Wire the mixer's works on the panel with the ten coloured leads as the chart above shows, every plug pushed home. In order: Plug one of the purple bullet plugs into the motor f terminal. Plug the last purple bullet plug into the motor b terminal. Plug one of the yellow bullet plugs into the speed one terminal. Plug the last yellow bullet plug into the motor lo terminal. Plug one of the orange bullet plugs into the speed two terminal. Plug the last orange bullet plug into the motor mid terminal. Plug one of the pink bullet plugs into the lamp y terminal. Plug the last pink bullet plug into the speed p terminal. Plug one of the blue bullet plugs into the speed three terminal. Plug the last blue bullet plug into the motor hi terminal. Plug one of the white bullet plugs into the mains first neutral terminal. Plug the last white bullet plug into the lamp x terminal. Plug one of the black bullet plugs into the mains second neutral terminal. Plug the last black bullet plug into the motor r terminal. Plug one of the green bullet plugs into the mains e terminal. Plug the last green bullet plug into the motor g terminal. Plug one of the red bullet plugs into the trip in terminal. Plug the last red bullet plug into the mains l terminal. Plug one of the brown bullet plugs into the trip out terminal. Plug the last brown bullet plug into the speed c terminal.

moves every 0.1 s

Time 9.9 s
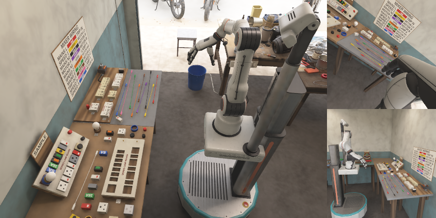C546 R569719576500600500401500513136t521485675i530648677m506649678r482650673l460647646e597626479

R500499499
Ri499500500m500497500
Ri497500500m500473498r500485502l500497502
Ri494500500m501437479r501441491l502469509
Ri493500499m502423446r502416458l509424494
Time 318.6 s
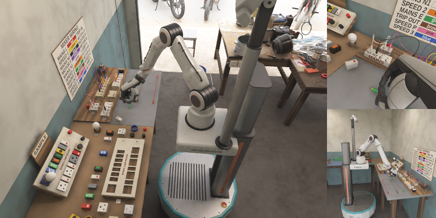C546 R440779539499596471400500503000t525558654i527575656m509562603r486557592l470556583e512637513

R501487501t500496500i499504500m500500499r500500499l500500499
R504485506t499489501i498510500m500500502r499500502l500500502
R508487513t500488502i499512501m499500503
R509492516t500492501i499508501
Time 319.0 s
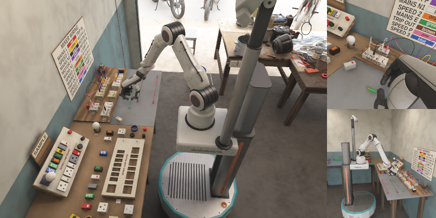C546 R442774542499596471400500503003t524549654i526584656m509562604r486557593l470556584e515635513

R508499514r500500501
R505503508
R502501503
hold
hold
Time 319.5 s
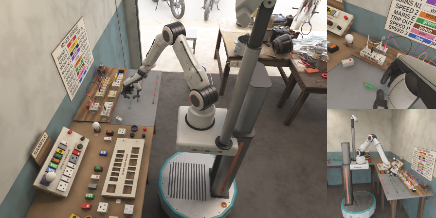C546 R444774546499596471400500503007t524546655i525587656m508562605r486557594l470556584e516636515

R500500498
R497507492
R494514486
R493522483500499500500
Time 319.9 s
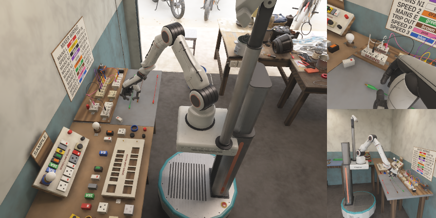C546 R442778543499596471400500503007t524546655i525587656m508562605r486557594l470556584e514638515

R493526484
R495524489
R499517495
R501509498
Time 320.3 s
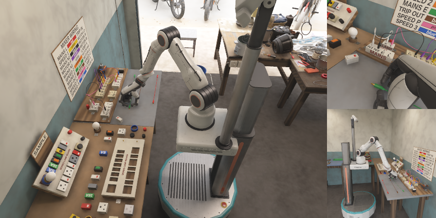C546 R440787539500595470400500501007t524546655i525587656m508562605r486557594l470556584e509643517

hold
Ri499501501
hold
Rt499503501i500498501
Rt499505501i500496501
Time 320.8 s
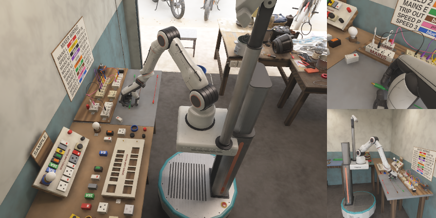C546 R440788539499596471400500502007t525546654i525587656m508562605r486557594l470556584e509643517

hold
R501502499i500495500
Rt500502500i501495500
hold
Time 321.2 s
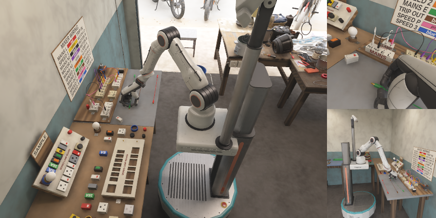C546 R440788539499596471400500502000t525551654i526582656m508562605r486557594l470556584e509643517

Rt499502500i500495500
R501501499500499500500t499498501i499500501
Rt499500500i500499499m500500499r500500499l500500499
R501502499t500503499i500497498m500500496r500500496l501500496
